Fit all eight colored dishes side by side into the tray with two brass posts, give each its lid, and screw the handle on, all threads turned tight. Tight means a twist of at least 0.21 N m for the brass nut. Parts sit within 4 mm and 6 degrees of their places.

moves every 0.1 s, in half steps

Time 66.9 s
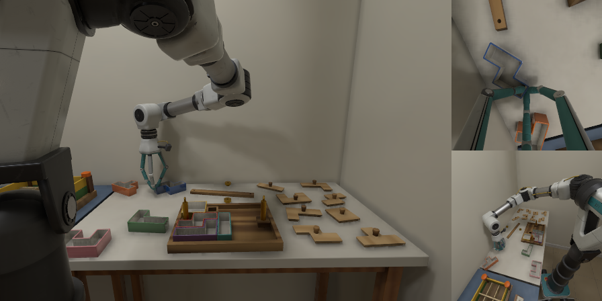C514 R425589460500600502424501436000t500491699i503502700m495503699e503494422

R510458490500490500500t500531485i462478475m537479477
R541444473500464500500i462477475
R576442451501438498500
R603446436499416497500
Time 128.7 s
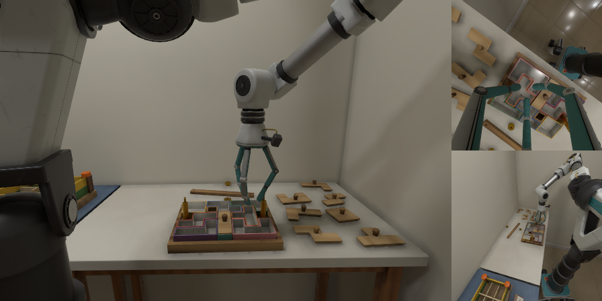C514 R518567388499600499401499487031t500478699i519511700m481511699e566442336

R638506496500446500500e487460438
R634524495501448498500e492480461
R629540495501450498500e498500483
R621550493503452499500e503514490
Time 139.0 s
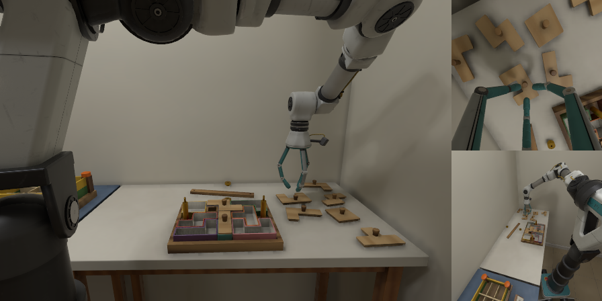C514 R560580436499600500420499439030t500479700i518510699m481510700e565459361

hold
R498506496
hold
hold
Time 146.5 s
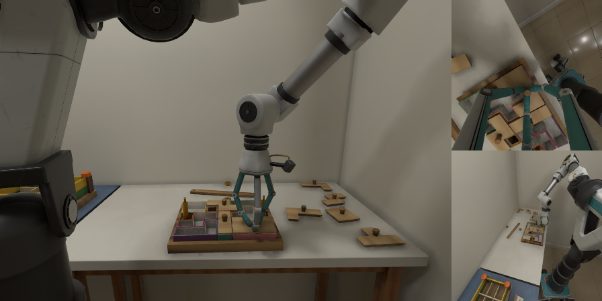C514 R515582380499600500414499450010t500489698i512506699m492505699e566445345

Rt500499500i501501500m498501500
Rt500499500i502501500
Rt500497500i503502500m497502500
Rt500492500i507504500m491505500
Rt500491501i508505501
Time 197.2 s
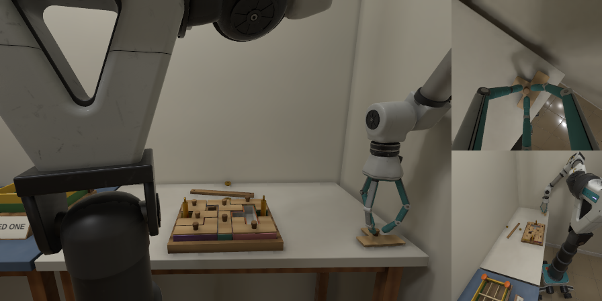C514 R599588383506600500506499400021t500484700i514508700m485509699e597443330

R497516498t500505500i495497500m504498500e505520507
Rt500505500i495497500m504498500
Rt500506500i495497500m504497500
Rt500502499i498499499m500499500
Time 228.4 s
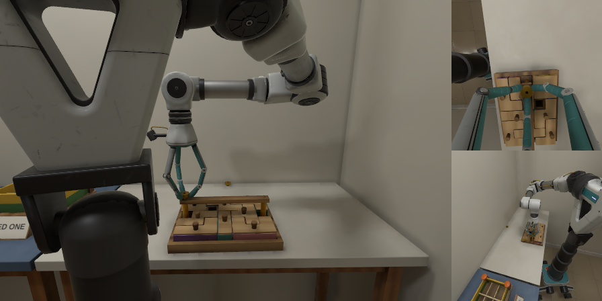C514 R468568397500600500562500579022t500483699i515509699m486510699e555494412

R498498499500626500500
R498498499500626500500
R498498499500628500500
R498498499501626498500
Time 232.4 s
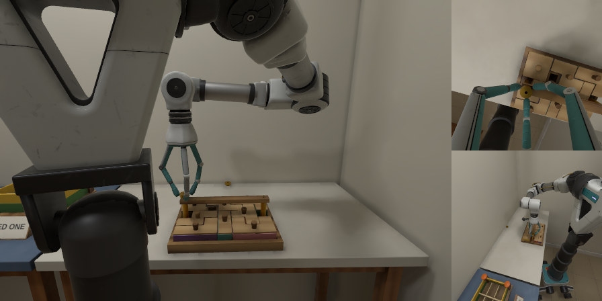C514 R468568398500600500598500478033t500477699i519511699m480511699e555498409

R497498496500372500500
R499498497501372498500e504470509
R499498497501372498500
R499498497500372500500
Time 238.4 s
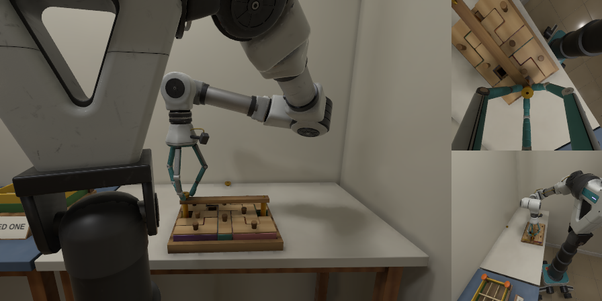C514 R468568398500600501408500460024t500483699i517509699m483510700e554513401

R497498496498382499500t500498500i502501500m498501500
R497498496498374499500t500498500m498501500
R497498496500372500500
R497498496500372500500t500498500
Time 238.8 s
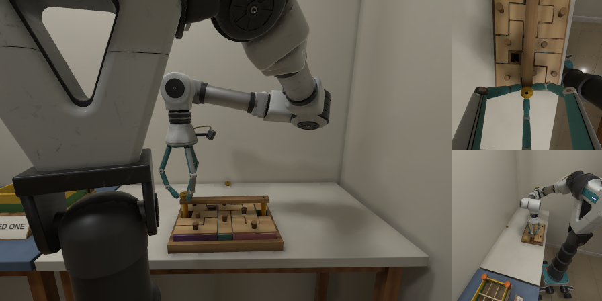C514 R468568397500600500457500410029t500480699i519510699m481511700e555509404

R497498496500372500500t500498500i501501500e511464513
R498498499500372500500t500498500
R498498499500372500500
R499498497500372500500
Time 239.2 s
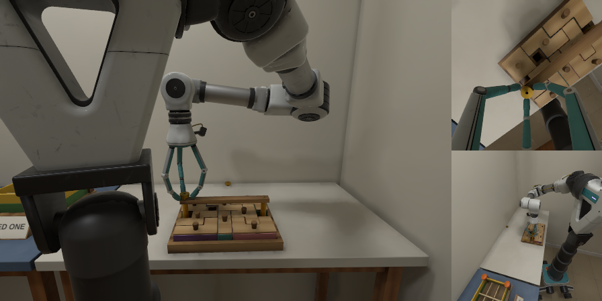C514 R468568398500600500544500410032t500478699i520511699m481511700e555503407

R497498496500372500500
R497498496500372500500
R497498496500372500500
R499496497500372500500
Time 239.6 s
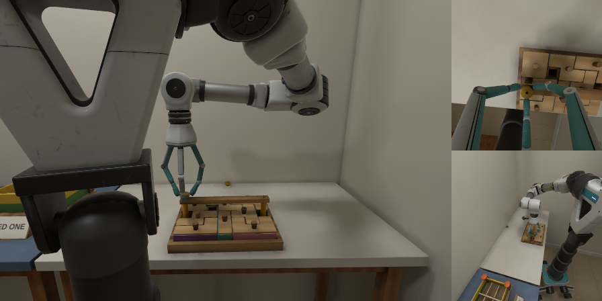C514 R468568397500600500595500469032t500477699i520511699m481511700e555499409

R499498497501372498500e508470509
R499498497500372500500
R498498499500372500500
R499498497500372500500
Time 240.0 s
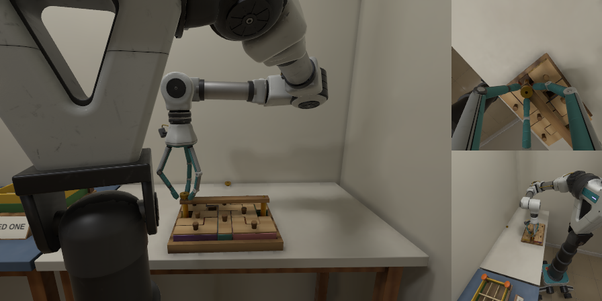C514 R468568398500600500593500537032t500477699i520511699m481511700e555495411

R499498497500372500500
R497498496500372500500
R497498496500372500500
R497498496501372498500e502474508
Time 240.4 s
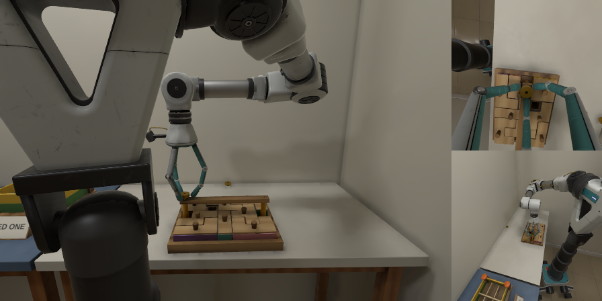C514 R468568398500600500528500596032t500477699i520511699m481511700e555491413

R499498497501372498500
R497496498500372500500
R498498499498372499500
R499498497500372500500
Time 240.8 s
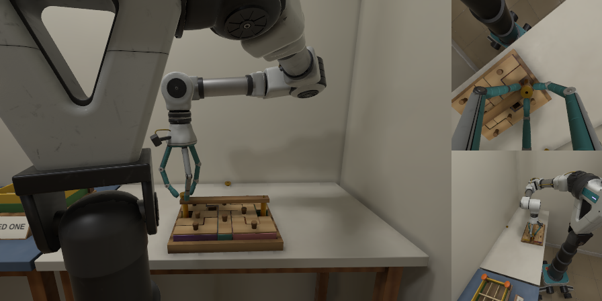C514 R468568398500600500451500587032t500477699i520511699m481511700e554487415

R499498497500372500500
R499498497500378500500
R499498497501416498500
R497498496501458498500
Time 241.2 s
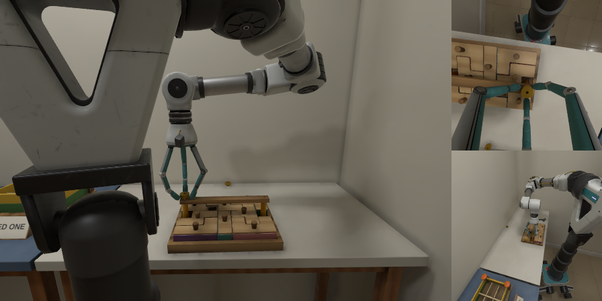C514 R468568398500600500406500533032t500477699i520511699m481511700e554485416

hold
hold
hold
R499498497500508500500t500502500i498499500m503498499
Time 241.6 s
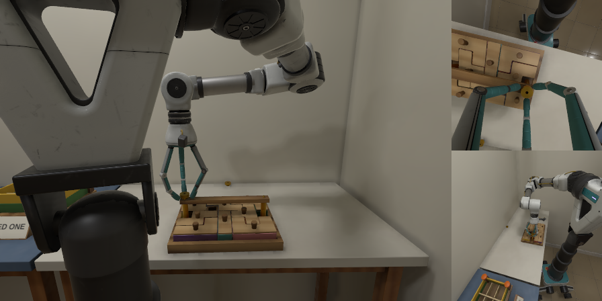C514 R468568397500600501404500528032t500477699i520511699m481511700e553484416

R498498499500514500500t500504500i496498500m505497499e509494496
R498498499500520500500m505498500
R498498499500528500500t500504500i496498500m504498500
R497498496500560500500t500500501i499500500m501500500
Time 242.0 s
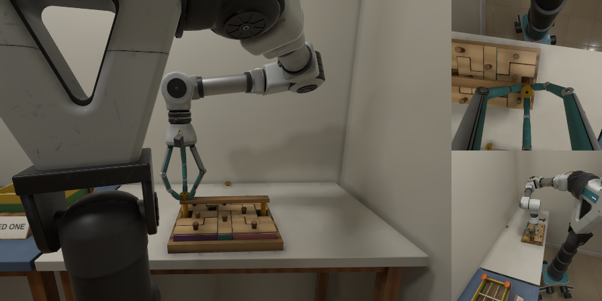C514 R468568398500600500409500542024t500481700i517509700m485509700e553484416

R497498496500594500500t500506498i491496497m507495497
R499498497500616500500t500512496i483492494m515490494
R499498497500624500500t500513495i482490493m517488493
R499498497502626501500t500510497i488492496m513490495
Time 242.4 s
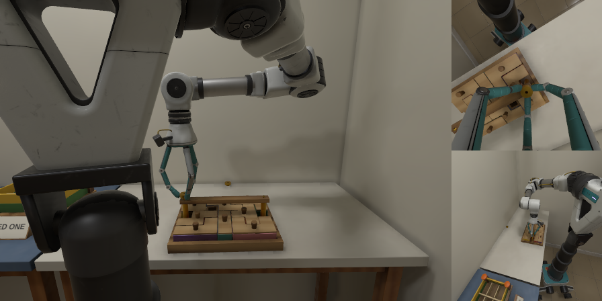C514 R468568398500600500458500591021t500483699i515509699m487510699e554488415

R499498497502626501500i487492495m511490495
R499498497502626501500e511512488
R497498496500626500500m511489495
R497498496500628500500
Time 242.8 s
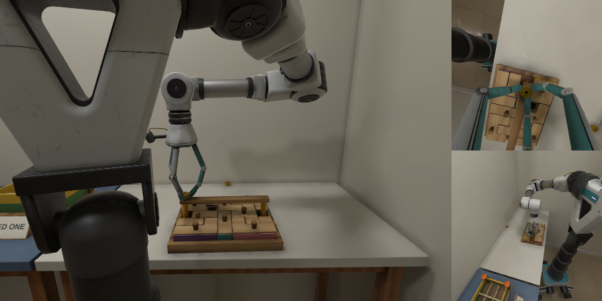C514 R468568398500600500535500594021t500482699i515508699m487510699e554491413

R497498496500628500500
R497498496500626500500m512489494
R497498496502626501500m511489495
R497498496502626501500m512488495
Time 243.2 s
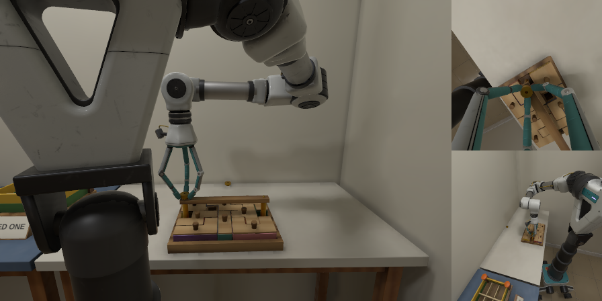C514 R468568397500600500591500541021t500482699i515508699m487509699e555495411

R497498498502626501500t500512496i485491494m514487494
R497498498500626500500t500510497i488492496m511489495e510514487
R497498498500626500500t500511496i486491495m513487494
R498498499500628500500t500510497i488492496m511489495
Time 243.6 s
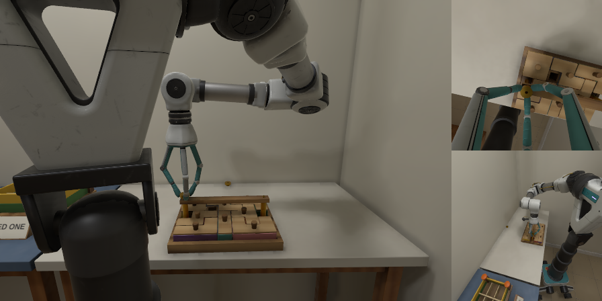C514 R468568397500600500593500464021t500482699i515508699m487509699e555499409

R498498499500628500500i487492495m512488494
R498498499500626500500t500512496i485490494m514487493
R498498499500626500500t500511496i488492495m512488494
R498498499503626499500i488491495
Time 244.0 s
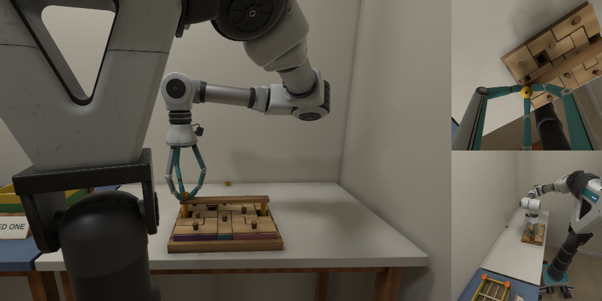C514 R468569397500600500540500409021t500482698i515508699m486509699e555503407

R498498499503626499500t500512496i486490494m515486493e505518487
R498498499500626500500t500514496i484489493m517485492
R498498499500628500500i483488493m518485492
R498498499500628500500
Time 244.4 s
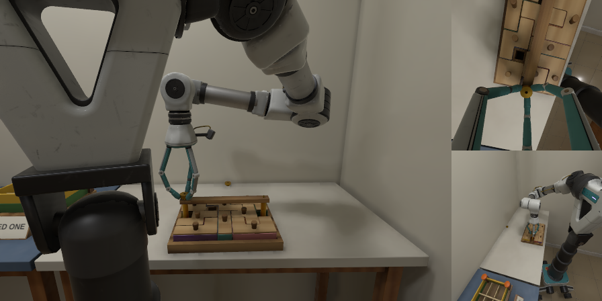C514 R468569397500600500463500407021t500482698i515508699m487509699e555508405

R500496500501626498500m517485492
R500498500500626500500
R500498500500620500500
R501498498500584500500
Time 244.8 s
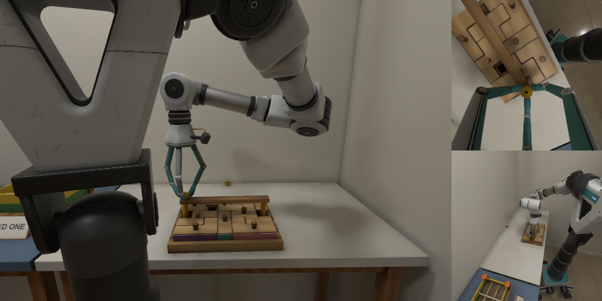C514 R468569397500600500409500458021t500482699i515508699m487509699e554513401

hold
hold
hold
Rm516484492
Rt500511497i487491495m512488495
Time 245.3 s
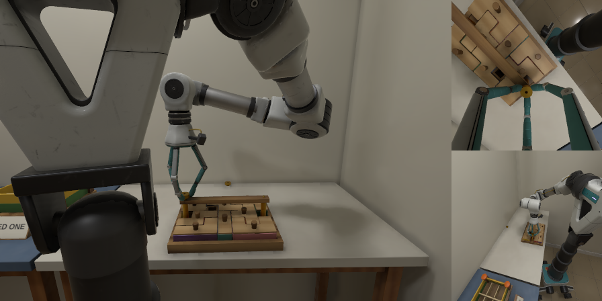C514 R468569397500600500405500467021t500482699i515508699m487509699e554515400

R501498498501492498500t500504499i495497498m504496498
R501498498501480498500t500499500i501500500m499500500
R501498498501444498500i501500500m499500500e509474512
R499498497500406500500t500498500i501500500m499500500
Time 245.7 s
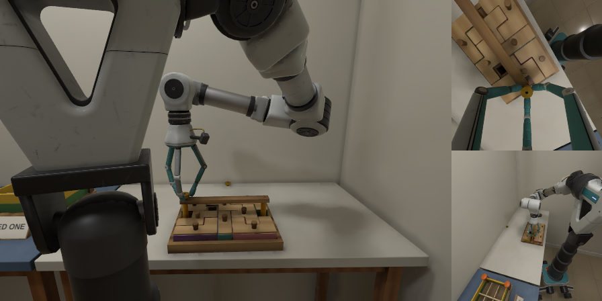C514 R468569397500600500411500455025t500481699i517510699m485510699e554514401

R501498498500382500500t500498500i501500500m499501500
R499498497500374500500
R500496496500372500500
R500496496500372500500t500501500m501500499
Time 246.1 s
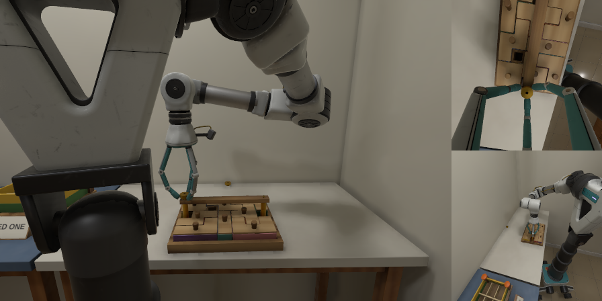C514 R468568397500600500476500403028t500479699i518510699m483511699e555508404

R499498497500372500500
R499498497500372500500
R499498497501372498500
R499498497501372498500m502499500
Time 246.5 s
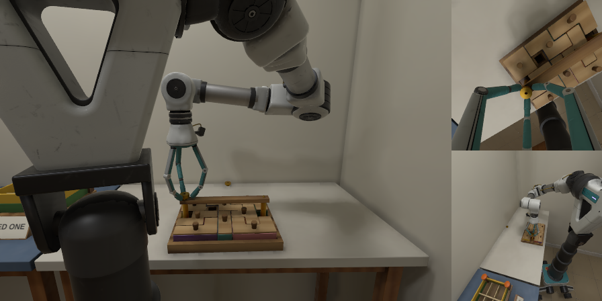C514 R468568398500600501552500415028t500480699i518510699m483511699e556503407

R499498497500372500500
R499498497500372500500m501500500e507468508
R499498497500372500500
R499498497500372500500
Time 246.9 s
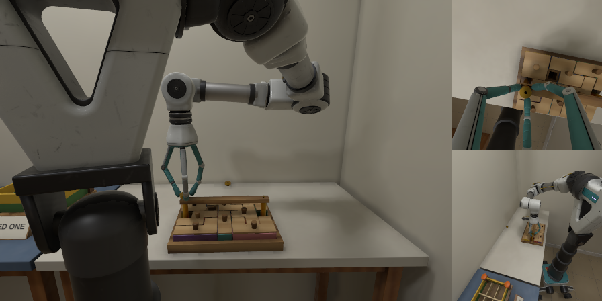C514 R468568398500600501598500478027t500480699i518510699m484511699e556499409

R497498496500372500500
R497498496500372500500
R499496497501372498500
R498498499501372498500
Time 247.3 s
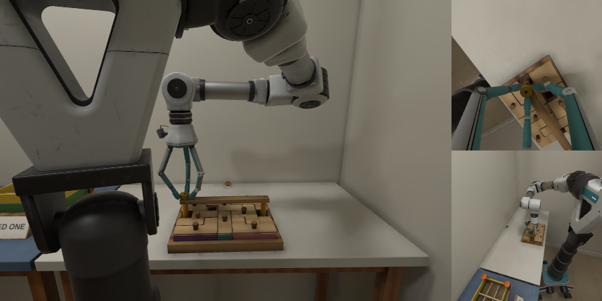C514 R468568398500600501584500555028t500479699i518510699m484511699e555495411

R498498499500372500500e503470506
R499498497498372499500t500501499
R499498497500372500500
R499498497500372500500
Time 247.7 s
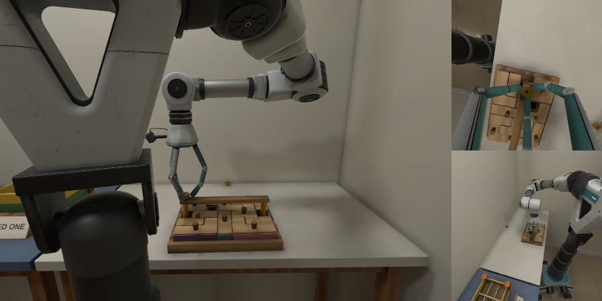C514 R468568398500600501519500598028t500479698i518510699m484511699e555491413

R497498496500372500500
R499498497501372498500
R497498496501372498500
R497498496501372498500
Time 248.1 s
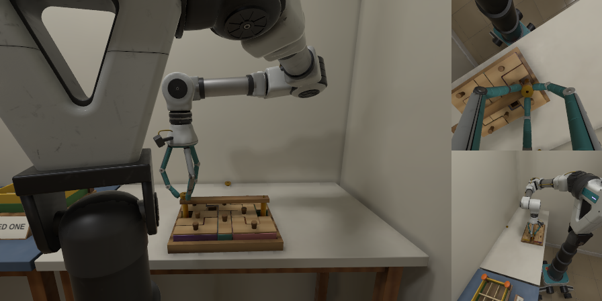C514 R468568398500600501443499582028t500480698i518511699m484511699e554488414

R497498496498372499500i500498499
R499498497498380499500e504474505
R499498497500416500500t500499501i501500500m498500500
R499496497500458500500
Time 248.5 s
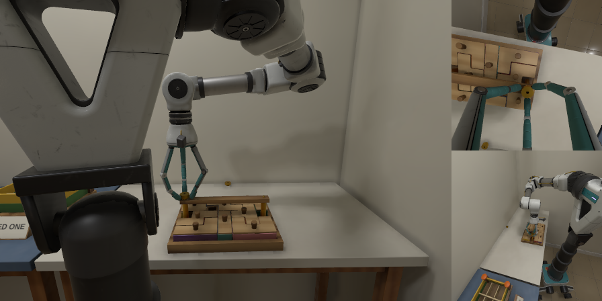C514 R468568397500600500405500531029t500479699i519510699m483511699e554484416

hold
Ri500501500
Rt500499500m499500500
Rt500501501i498500501m501499501
R497498498500506500500t500504501i497498501m503498501
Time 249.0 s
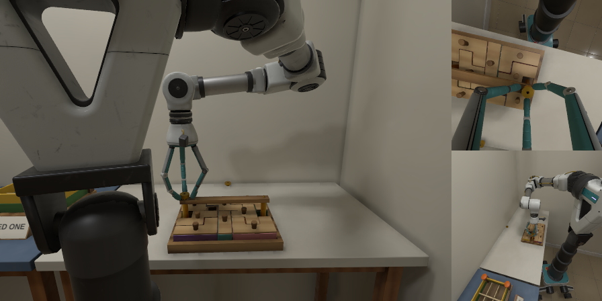C514 R468568397500600500404500528030t500479699i519511699m482511699e554483416

R497498498500514500500i496498500
R498500499500520500500t500506500i499500500m504497500
R499500497501530498500t500506500m501499500
R499498497501558498500t500504499i495498499m504497499
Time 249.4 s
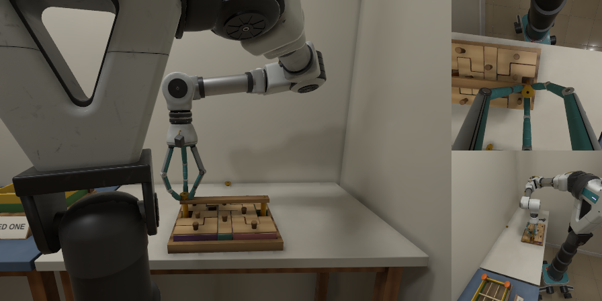C514 R468568398500600500408500539025t500484700i519510700m484510700e554484416

R497498496502590501500t500508496i485492495m511493495
R497498496502612501500t500511495i481490493m516490493
R497498496502620501500t500512496m515492495
R497498496500622500500m514493495
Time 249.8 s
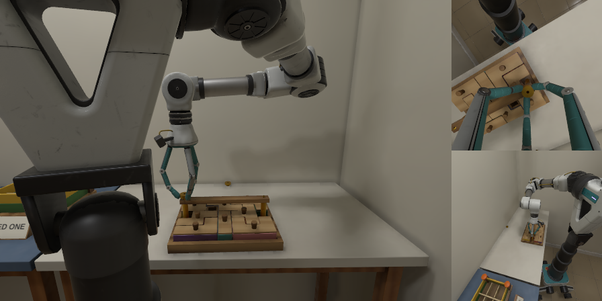C514 R469568397500600500456500590021t500485699i518508700m486508699e554487415

R497498498500622500500
R498498499500622500500e514512487
R498498499502622501500t500513496i480491493m516493495
R497498501502622501500t500515495i478490492m518491494
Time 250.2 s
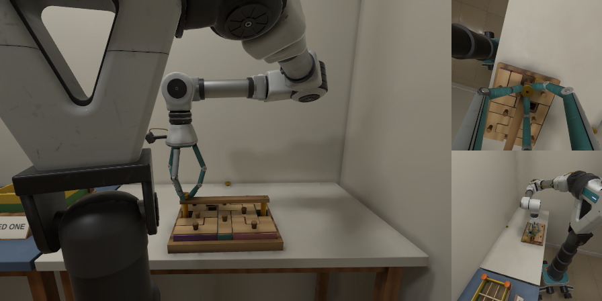C514 R468569397500600500530500595021t500484699i518508700m487508699e555491413

R497498501502622501500t500517494i476489491m519491493
R499498502500622500500m519491492
R499498502500622500500
R499498502500624500500
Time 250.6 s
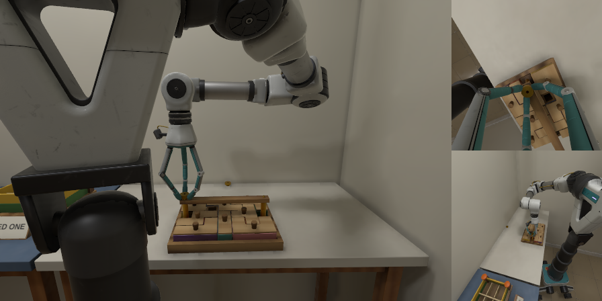C514 R468569397500600500588500548021t500484699i517508700m486507699e555495411

R501498503503624499500e509512489
R502498501503622499500
R502498501501622498500
R503498502500622500500m521492492
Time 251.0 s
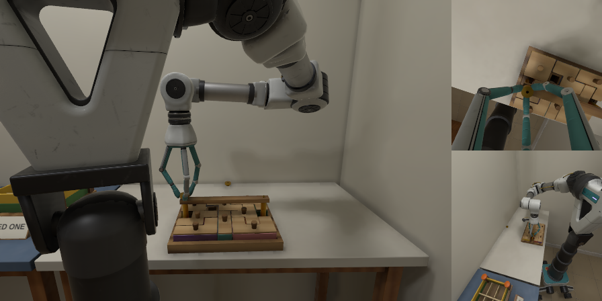C514 R468569397500600500597500474021t500484699i516508699m486507699e555498410

R503498502500620500500
R504498500501604498500
R504498500501586498500
R505498498501572498500
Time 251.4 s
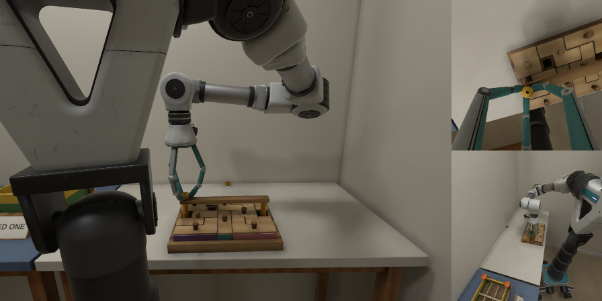C514 R468569397500600500567500426021t500485699i516508699m485507699e556502407

R505498498501568498500i478488491m522493492
R505498498501566498500e506504494
R504498497500566500500
R504498497500568500500
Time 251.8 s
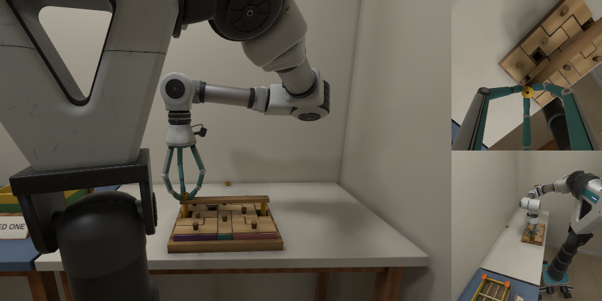C514 R468569398500600500531500405021t500485699i516509699m486508699e556504406

R505498496500568500500
R505498496501568498500
R505498496499566497500
R505498496499566497500
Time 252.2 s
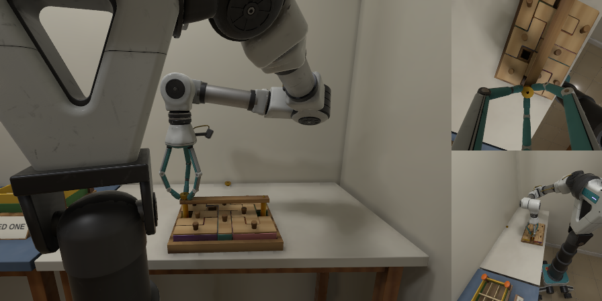C514 R468569398500600500484500401021t500485699i516509699m486508699e556506405

R505498496500566500500
R503498495500566500500
R503498495500566500500
R503498495499566497500
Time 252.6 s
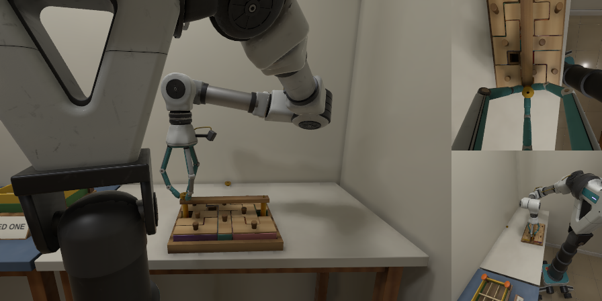C514 R468569398499600500446500416021t500486699i517508700m487510699e556509403

R501498494499568497500
R502498492500568500500t500514495m521489491e506508490
R502498492500566500500e506506490
R502498492500566500500i475491491m519487492
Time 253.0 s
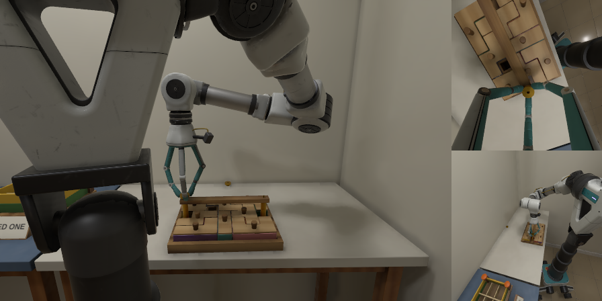C514 R468569398500600501416500446021t500486699i518507700m488512699e556511402

R499498493498562499500
R499498493500544500500i474493491m518485492
R497498496500490500500
hold
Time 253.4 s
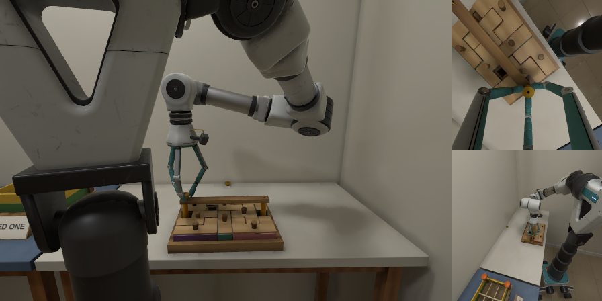C514 R468569398500600501407500463021t500486699i518507700m488511699e555513401

Ri473494491m517484492
hold
hold
R499498497500492500500t501510497i481495494m513490495
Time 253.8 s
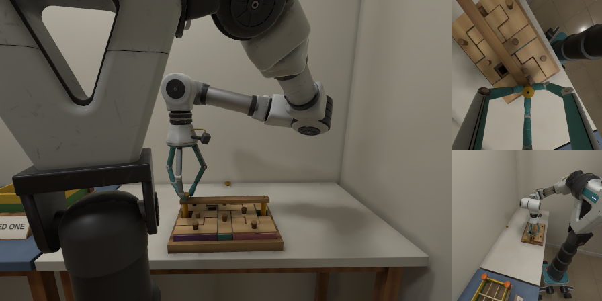C514 R468569398500600500411500455020t500486699i517508700m487510699e555513401

R499498497500482500500t500503499i495498499m504497499
R499498497501454498500t500499500i501500500m500501500
R497498496501426498500t500498500i501500500m500501500
R497498496501408498500t500498500i502500500m500501500
